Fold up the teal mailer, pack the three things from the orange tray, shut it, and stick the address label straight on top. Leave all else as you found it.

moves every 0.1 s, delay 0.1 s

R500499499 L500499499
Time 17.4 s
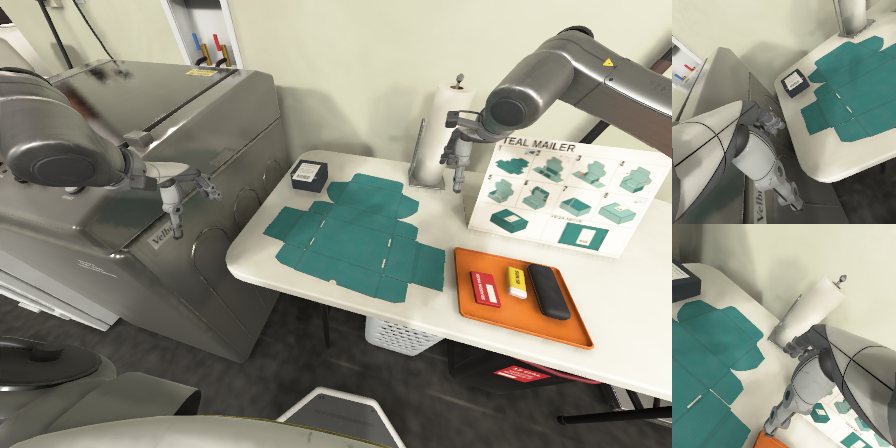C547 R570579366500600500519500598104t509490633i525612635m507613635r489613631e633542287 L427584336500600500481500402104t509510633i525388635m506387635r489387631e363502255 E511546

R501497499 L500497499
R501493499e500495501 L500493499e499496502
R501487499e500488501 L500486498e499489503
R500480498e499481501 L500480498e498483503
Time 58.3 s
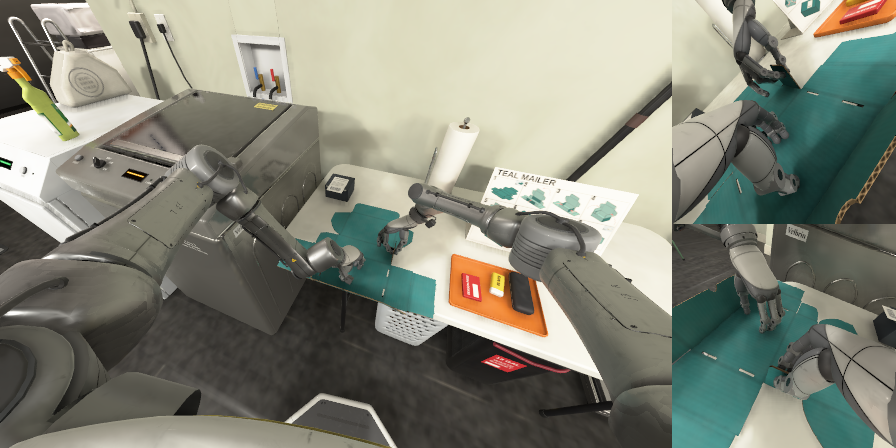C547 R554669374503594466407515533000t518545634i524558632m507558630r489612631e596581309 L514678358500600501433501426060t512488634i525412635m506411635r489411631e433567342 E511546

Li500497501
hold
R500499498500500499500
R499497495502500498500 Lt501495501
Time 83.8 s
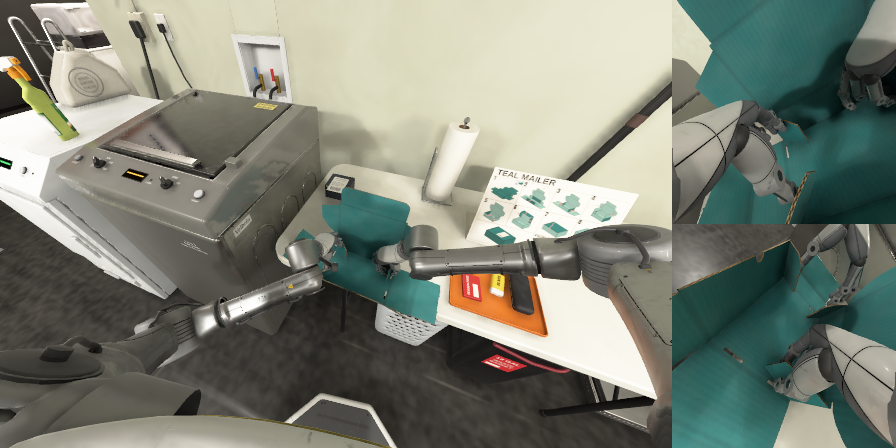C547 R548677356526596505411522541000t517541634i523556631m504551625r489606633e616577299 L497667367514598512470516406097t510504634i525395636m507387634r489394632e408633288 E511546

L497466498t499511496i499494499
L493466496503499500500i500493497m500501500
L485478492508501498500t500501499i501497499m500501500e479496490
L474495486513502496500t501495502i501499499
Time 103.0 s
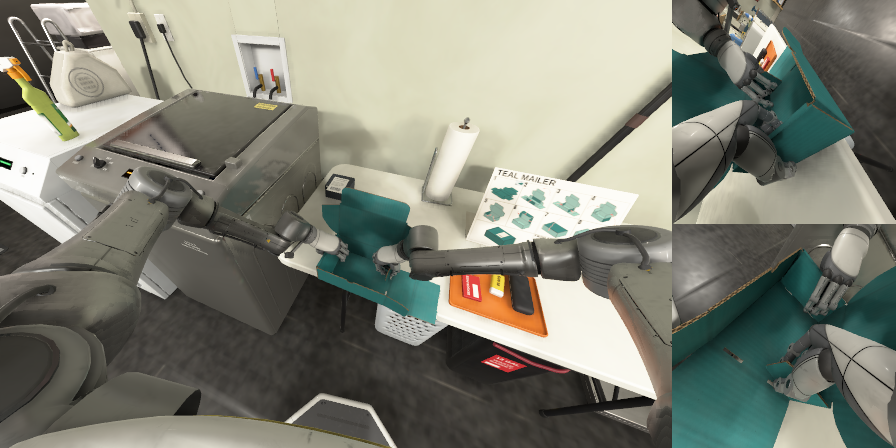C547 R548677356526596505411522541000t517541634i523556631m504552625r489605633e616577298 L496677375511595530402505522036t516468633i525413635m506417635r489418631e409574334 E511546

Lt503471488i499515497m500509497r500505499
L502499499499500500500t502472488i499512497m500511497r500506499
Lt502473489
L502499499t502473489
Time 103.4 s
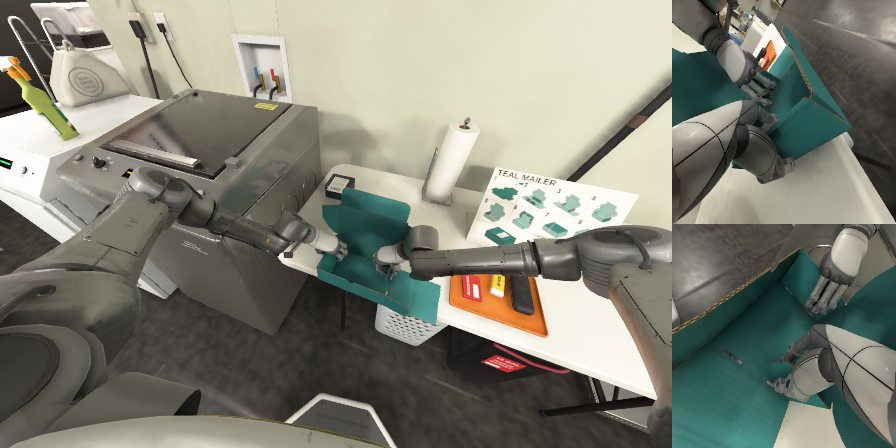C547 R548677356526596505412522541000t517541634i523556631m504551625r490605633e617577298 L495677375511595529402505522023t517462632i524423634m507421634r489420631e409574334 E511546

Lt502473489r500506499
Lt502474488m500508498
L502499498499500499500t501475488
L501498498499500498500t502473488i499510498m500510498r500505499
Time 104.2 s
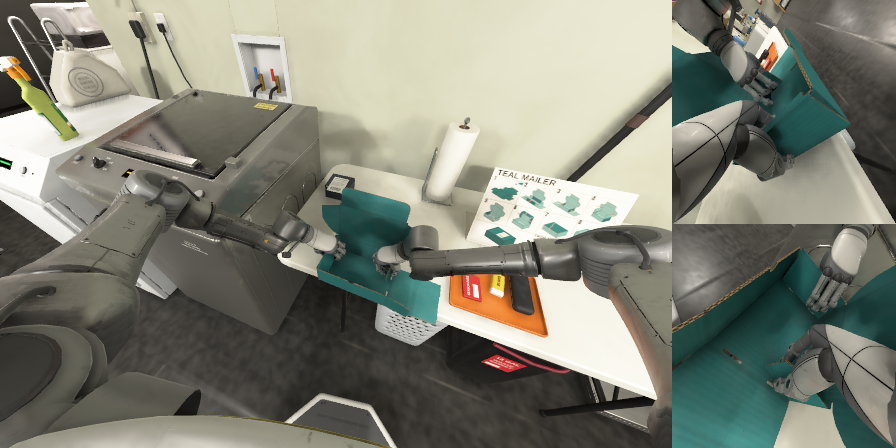C547 R548677356526596505412522541000t517541634i523556631m504551625r490604633e617577298 L494677375515595529403509521013t518457632i524429634m507426634r489423630e406577332 E511546

L503497498500500494500t500475489m500510497r500506499
L503497498500500493500t500476489r500506499
Rr497515497 L503496498500500493500t499477489i499505499m500508497r500506499
Rr496515497 L503496498500499493500t499477489i499507498r500506499
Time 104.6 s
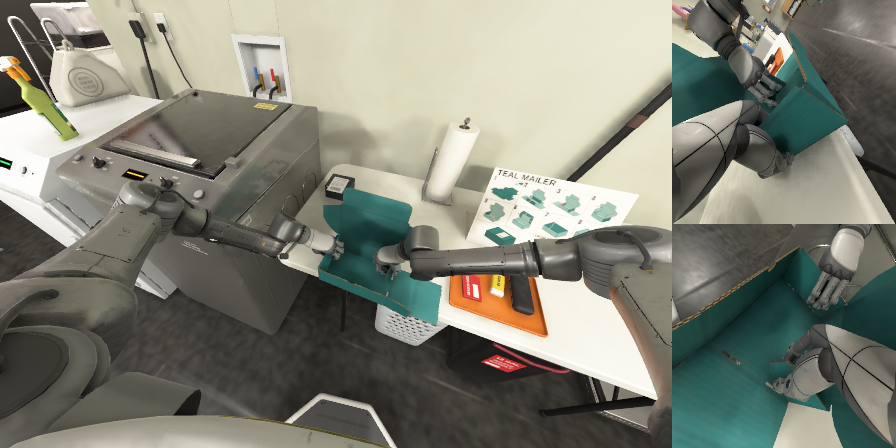C547 R548677356526596505412522541000t517541634i523557631m504551625r490603633e617577298 L494677375523593529404517521005t518454631i524434632m507430634r489425631e402581328 E511546

Rr494515497 L503496498500499493500t499477489r500507498
Rr494515496 L503497499500499493500t499476489r500508498
Rr496514495 L503497499t498476489m500508498
Rr501512496 Lt498476489
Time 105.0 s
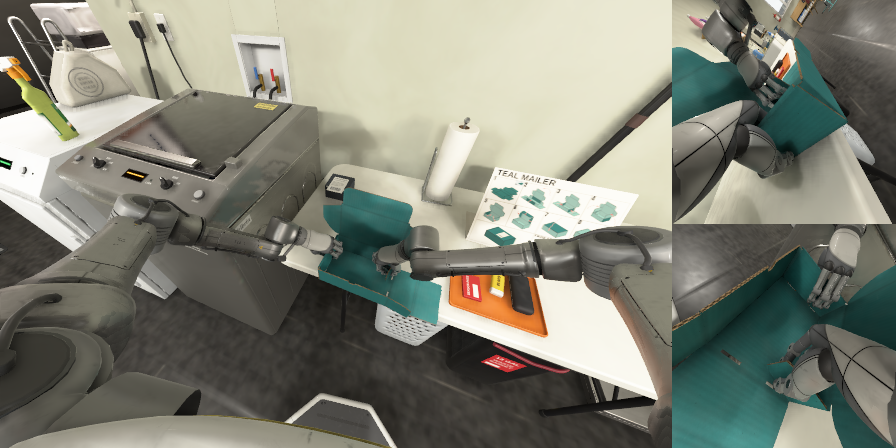C547 R548677356526596505412522541000t517541634i523557631m504551625r484618630e617577298 L494676375529591528405524520005t518454632i524434632m507430634r489425631e400585326 E511546

L503497499501500498500t498477489
Lt498477489
Lt497477489r500509497
Lt497479491i500505499m499507497
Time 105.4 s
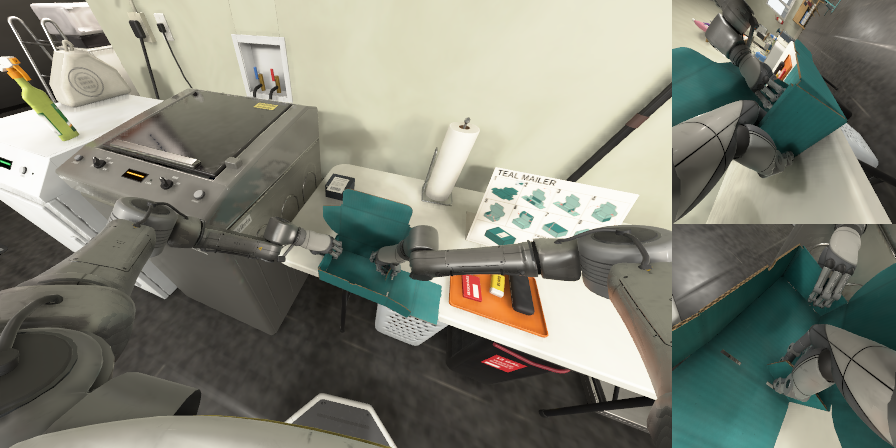C547 R548677356527596504412523541000t517541634i523557631m504551625r485626627e617577298 L494676375530591529405525521005t518454632i524434633m507430635r489425631e400586325 E511546

L504498498503499499500t495484493i500502499m499506497r500508498
L504499497506499498500t495488495i500501500m499505498
L504500496509498498500t494490496i500499500m500504498r499507498
L505500495511498498500t494491497i500498501m500503499
Rr502497501 L505501495513498498500t494491497i500497501m500502499r500506498
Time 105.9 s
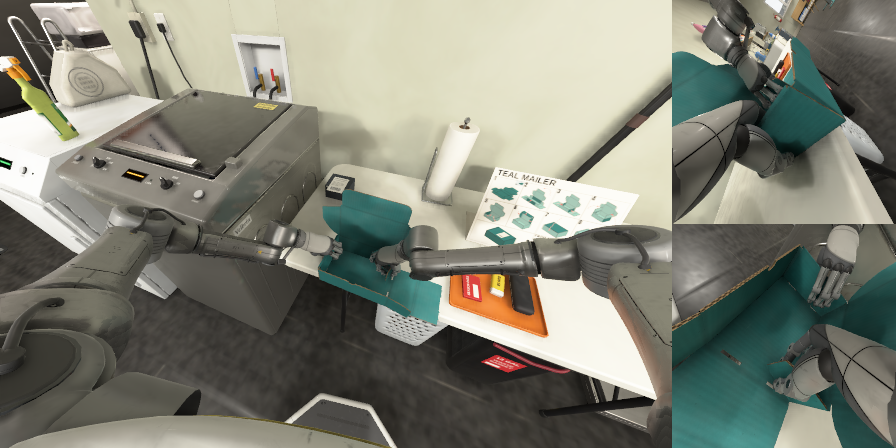C547 R548677356527596504412523541000t517541634i523557631m504551624r486626627e616577298 L494677375530588537405523522007t518456632i524434633m507430635r489426631e396592320 E511546

Rr503496502 L505502494515498498500t494491497m500501500r500505499
L505503494516498498500t494490496m500499500r500503499
Rr501498501 L506504494516498498500t501488496i500499500m500501500r500501500
L506504494515499498500t501488496r500501500
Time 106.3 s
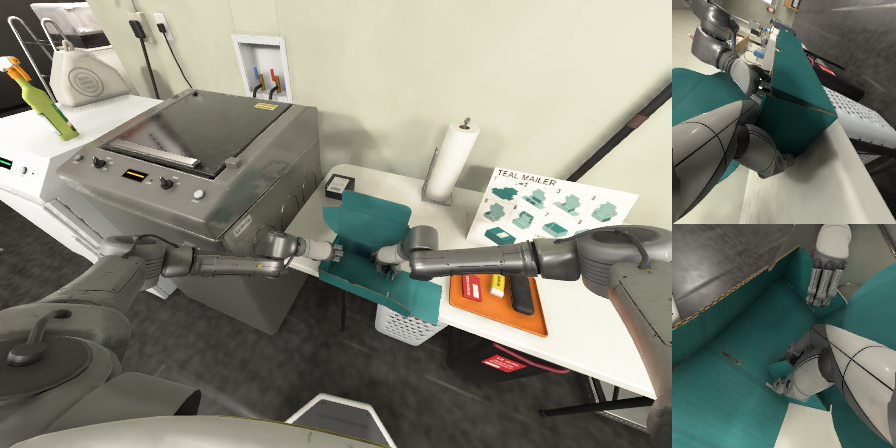C547 R548677356527596504412523541000t517541634i523557631m504551625r488625628e617577298 L495677374530578555405520524011t517458633i524431634m507431634r489428631e393605309 E511546

Rr500499500 L505505494514499498500t501488496i500499500
L505507495513499498500t501487495
L504508495512499498500t501487495r500501500
L504508496510500498500t501487495
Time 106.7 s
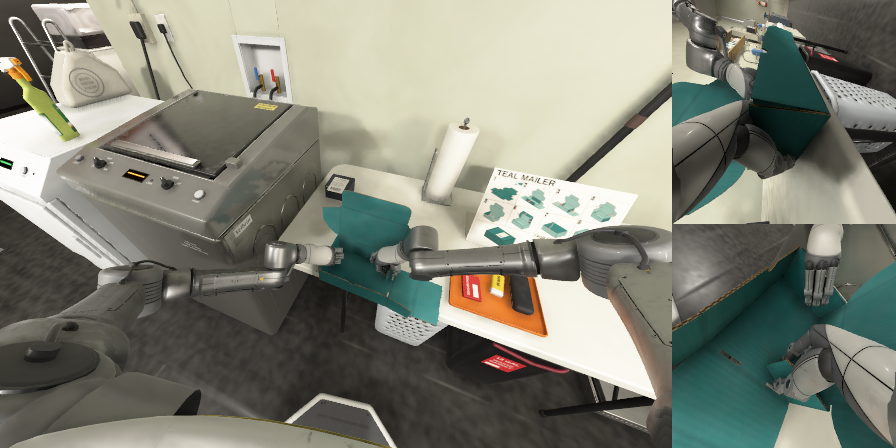C547 R548677356527596504412522541000t517541634i523557631m504551624r487625627e616577299 L496677374529570565405517524012t517460634i524430634m506432634r489428631e392612303 E511546

Lt501486495
Lt501487496r500501500
Lt501487496
Lt501487496m500499500
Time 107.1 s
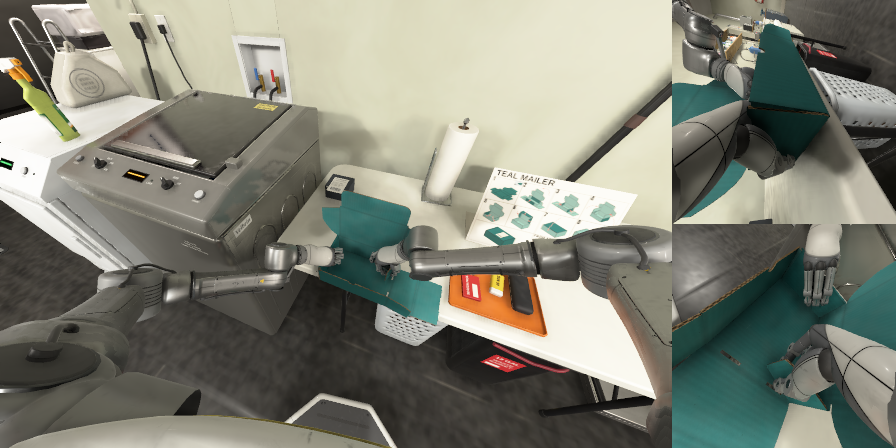C547 R548677356526596504412522541000t517541634i523557631m504551624r487625627e616577299 L495677374528570566404516523012t517459634i524430634m506432634r489429631e392612303 E511546

Lt500495498i500496501m500495500r500497500
Lt497512500i501488501m500487501r500493500
Lt496525500i501484501m500483501r500487500
Lt496526500i500487501m500486501r500487500
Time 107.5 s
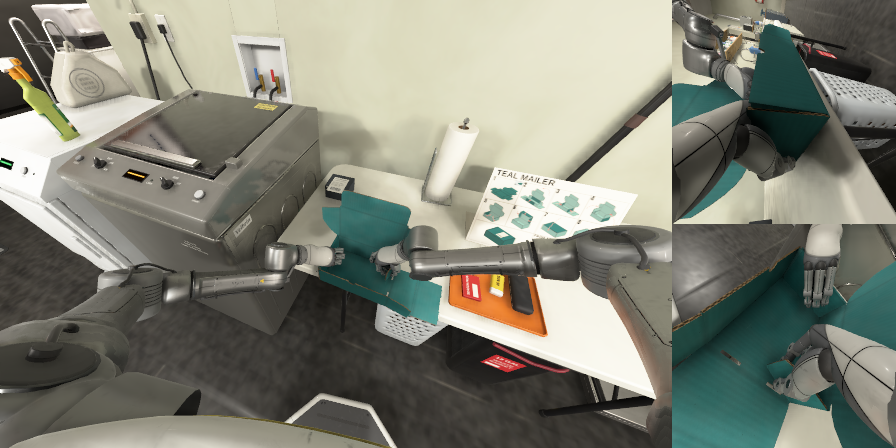C547 R548677356527596504412522541000t517541634i523557631m504551624r487625627e616577299 L496677374528570566404516524035t515471634i525419635m507420635r489421631e392612303 E511546

Lt497517500m500492500r500490500
Lt499506500
Li500499500
hold
hold
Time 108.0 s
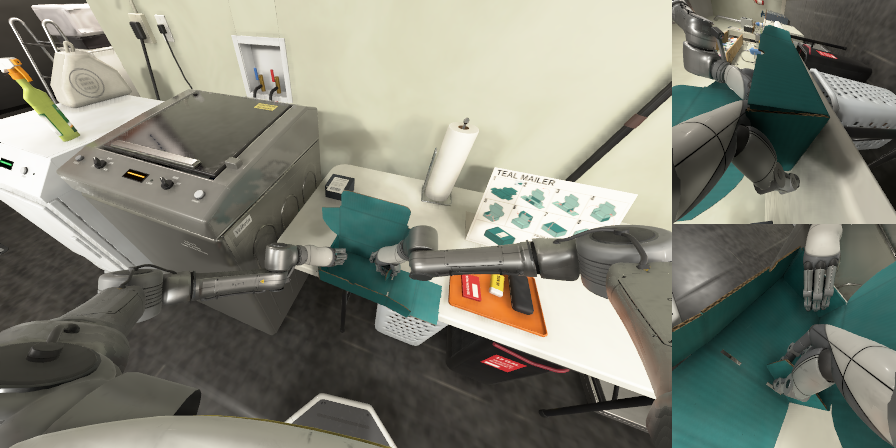C547 R548677356527596504412523541000t517541634i523557631m504551625r487625627e616577299 L496676374529569566404516524059t512487634i524412636m507412635r489412631e392613303 E511546

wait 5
L502504498
L502498497
L501487495
L500476492
L497467489
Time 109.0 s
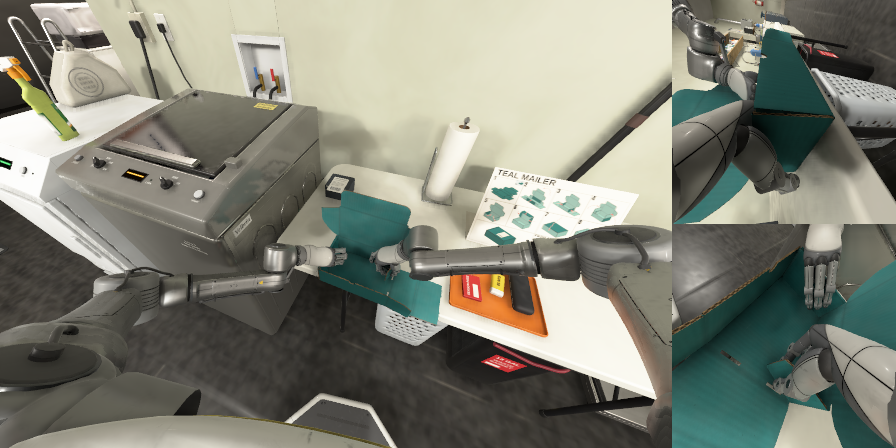C547 R548677356526596504412522541000t517541634i523557631m504551625r488624627e616577298 L496673372530567568405517525059t512487634i524412636m507412635r489412631e391613300 E511546

L495463486
L494464485
Rr500498501 L495466485
L496473489
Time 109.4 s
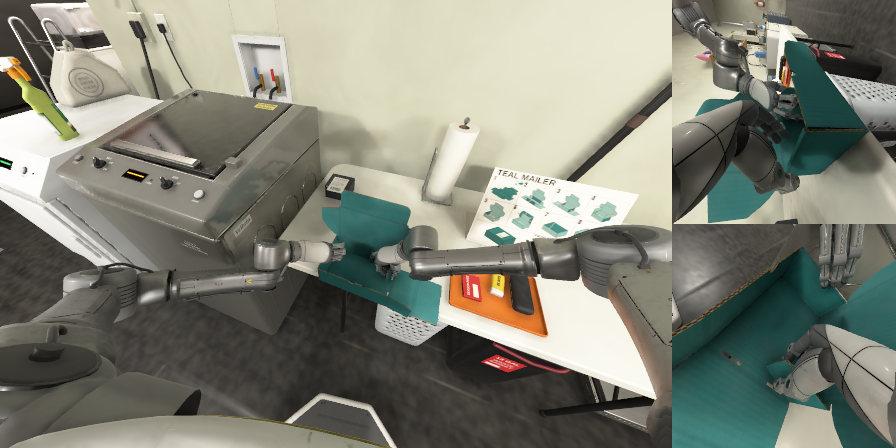C547 R548677356527596504412523541000t517541634i523557631m504551625r487625627e616577298 L494657366530564570405517525059t512487634i524412636m507412635r489411631e381604299 E511546

L497481492
L499490496
L500496498
hold
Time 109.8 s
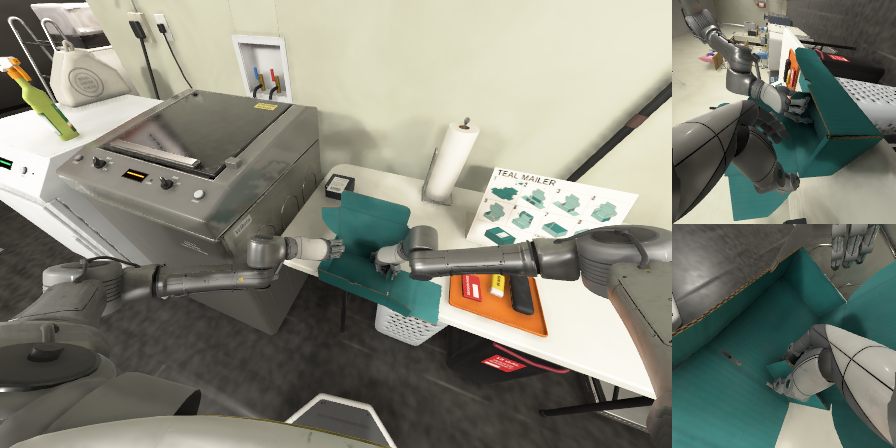C547 R548677356527596504412523541000t517541634i523557631m504551625r487625627e616577298 L493652364531564570405517526059t512487634i524412636m507412635r489411631e379601299 E511546

hold
R500500498t503516494i500495498m501497498r500499500 L504501498498501501500
R500497498t500502500i500499500m500499500r500499500 L509501498495502503500
R500497499t500499500i500501500m500500499r500501500 L514502497492503505500
Rm500501500r500501500 L516503496489504507500
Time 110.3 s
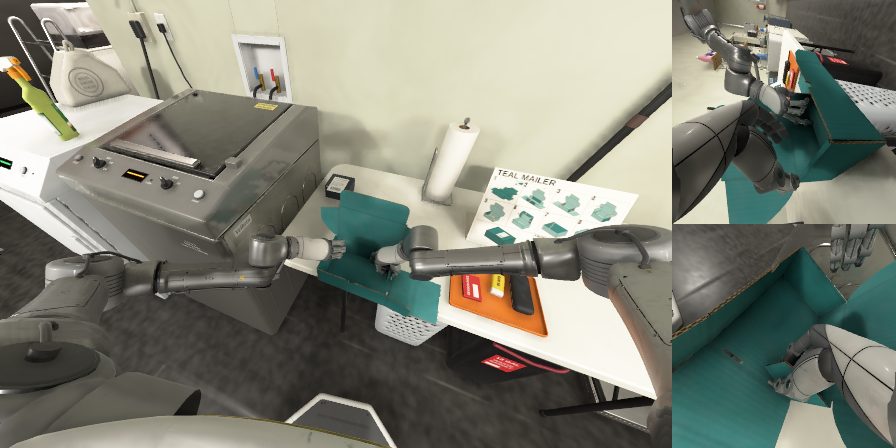C547 R548677355527596504412523541000t517540635i523557631m503552625r487624628e617576298 L495652364530568567405516527059t512487634i524412636m507412635r489411631e381596306 E511546

Rt500500499i500502500 L517503496488504508500
R500497498t500500499m500501500 L517502496488504508500
R500490498t499494500i500507502m499508504r500497501 L518503496488504507500
R499481497t498486500i501514503m498518507r501493502 L518504496489504507500
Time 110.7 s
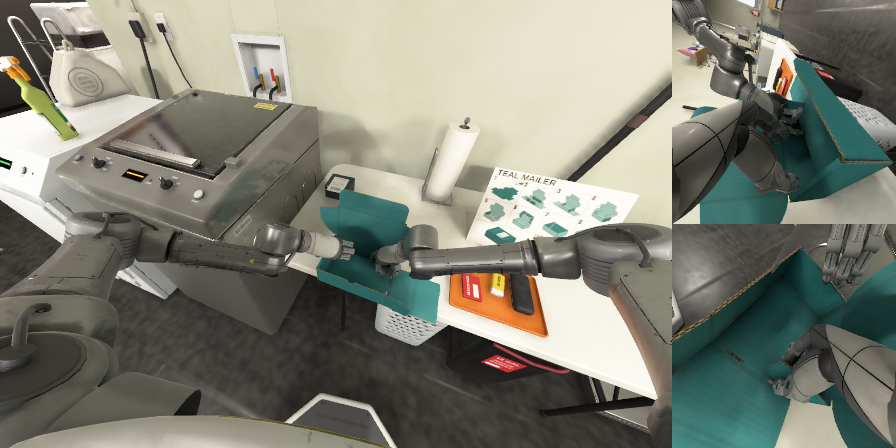C547 R548676355527596504412523541001t517539634i523559631m503553625r487625627e616576298 L501654362526579555405511529059t512487634i525412636m507412635r489411631e388584318 E511546

R499468496t498485500i501518503m500520508r501492503 L518508498489504507500
R499459494t498487499i501518502m502519505r501493502 L518513499490504507500
R499459490502504502500t498490500i501515501m503518503 L516519502492503505500
R499466485504509503500t498490500i501513501m503516502r500497501 L513523504495502503500
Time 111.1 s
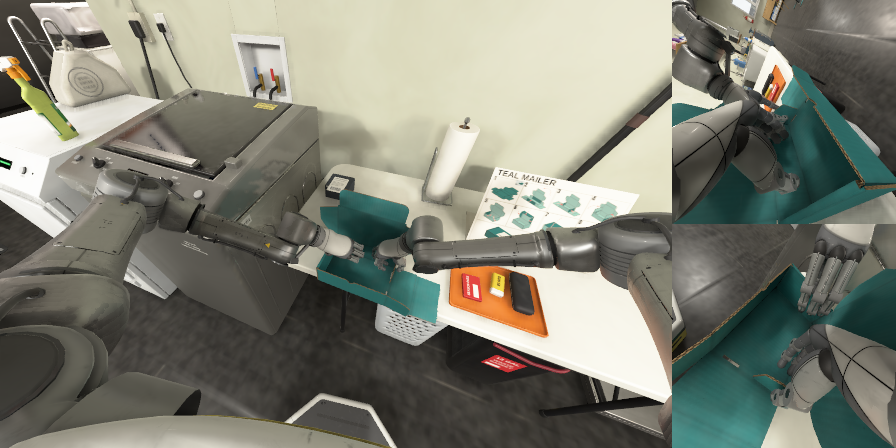C547 R547662354527596504412523541041t514522634i524581635m504578634r489615630e622567296 L509660361520589540406506534059t512487634i524412636m507412635r489411631e405570333 E511546

R500479481506513504500 L510526505
R500489479508515505500i500503500m501504500 L508526506
R501497478509516505500i500499500m501499500 L506525504
R502500479509516505500i500498500 L505521503
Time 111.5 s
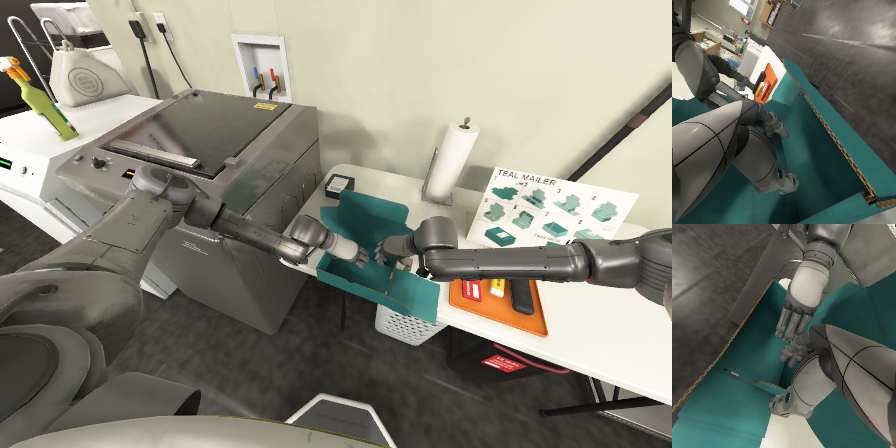C547 R547654346522597509420512559061t513514634i525590636m506590635r488613631e630575285 L513671364519591536406506535059t512487634i524412636m507412635r489411631e413577334 E511546

R501502479509517505500i500498500 L503516501
R501502478510517506500e507536470 L500512500
R501502478510517506500e504535470 L500509499
R501502479510517505500e501536471 L499508499
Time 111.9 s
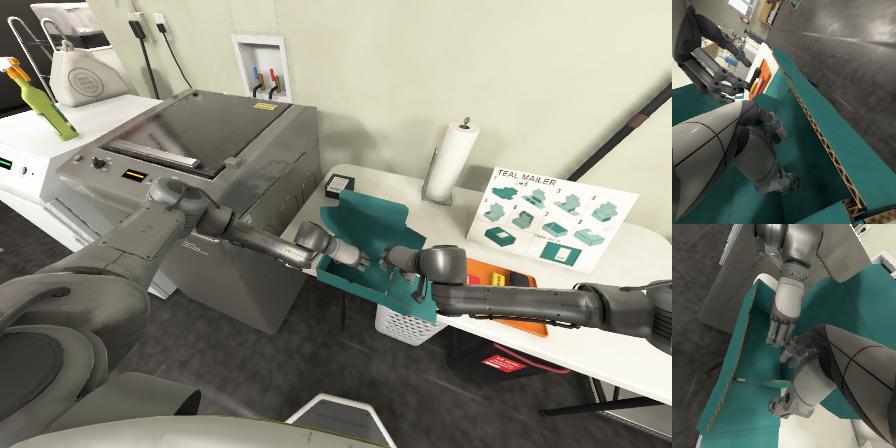C547 R547654340517597516434499575059t512513634i525588636m507589635r488613631e633586276 L514677364519591536406506535059t512487634i524412636m507412635r489411631e415581334 E511546

R501502479509517505500e497538470 L499508499
R501503479509517505500e495537470 L499509500i501499500
R500503479509517505500e492536471
R500503480510517505500e490535472
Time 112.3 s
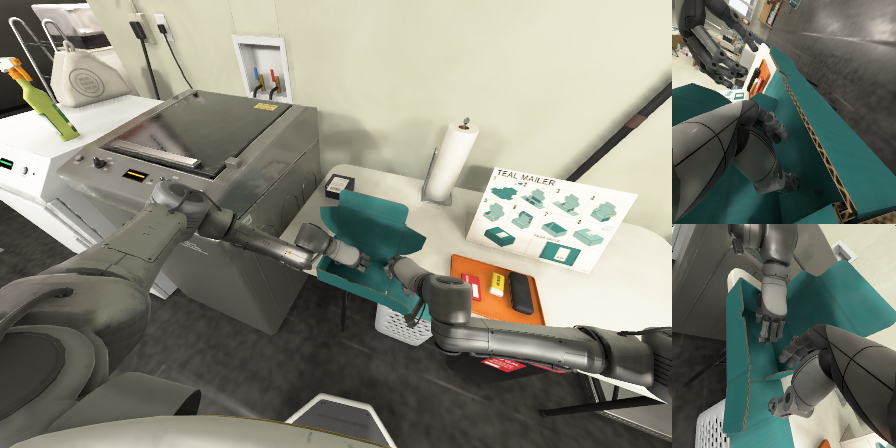C546 R548655331514595526457482589059t512513634i525588636m507589635r488613631e632604261 L515678365520591537407506535059t512487634i524413635m507412635r489411631e415582335 E511546

R500503480510517505500 L498509500t500499500
R500503480509517505500
R500503480509517505500 Li502498501
R500503479510517505500
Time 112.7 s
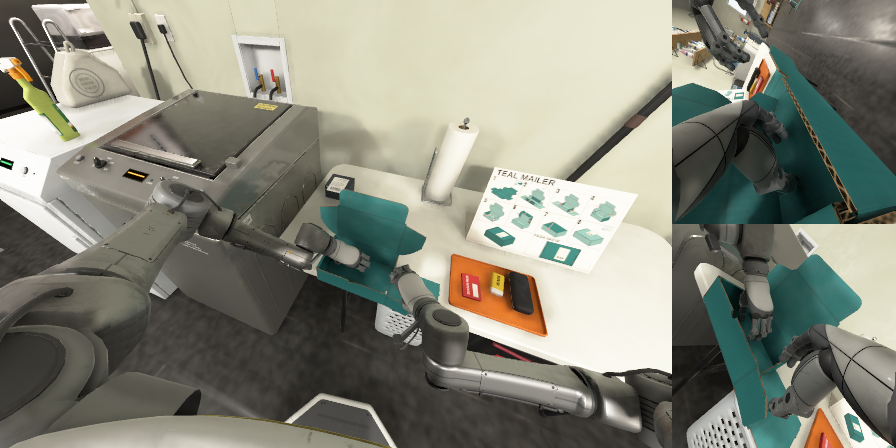C546 R548655325514593534478469593059t512513634i525588636m507589635r488613631e629614252 L515678366520591537407506535059t512487634i524412635m507412635r489411631e415582335 E511546

R500503479510517505500
R500503479509517505500e480526476 Lt500499500
R500504480509517505500e479524478
R500505480509517505500e477523477 Li502498500
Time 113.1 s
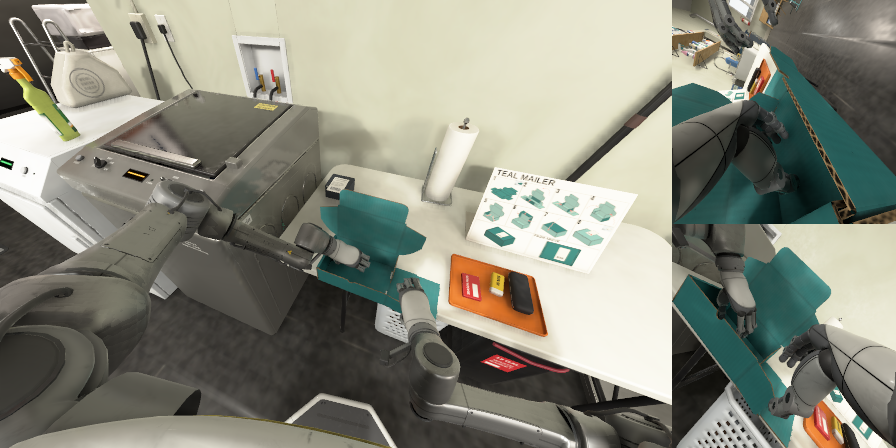C546 R548656316516588544507455589059t512513634i525588636m507589635r488613631e620628239 L515678366520591537407507535059t512487634i524412635m507412635r489411631e415582335 E511546

R500509481509517505500e476522476 Li503498500
R499515483508515504500e476519478
R498525488506511503500e481514483 Lt500499500i503498501
R499532494503506501500e487509490
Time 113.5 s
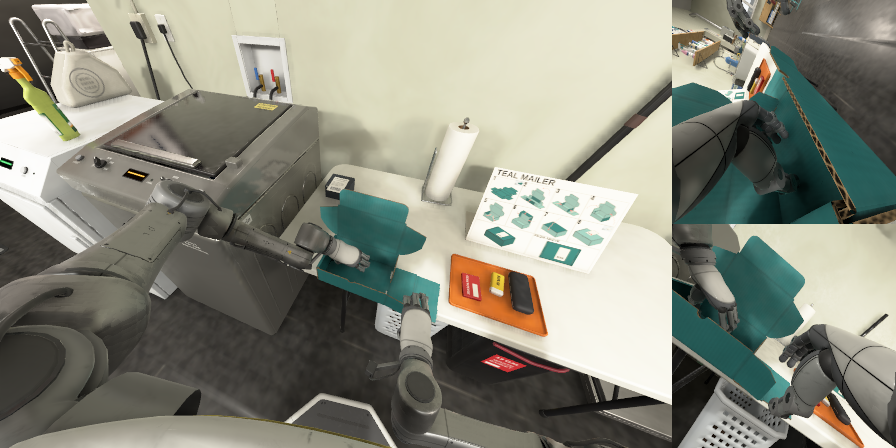C546 R549660309521584550529445579059t512513634i525588636m507589635r488613631e611635229 L515678366520591537406507535059t512487634i525412635m507412635r489411631e415582335 E511546

R499535500501503501500e492505495
R499535502e493504498
R499530502e495503500 L499510499500500502500
R500522501r500499500
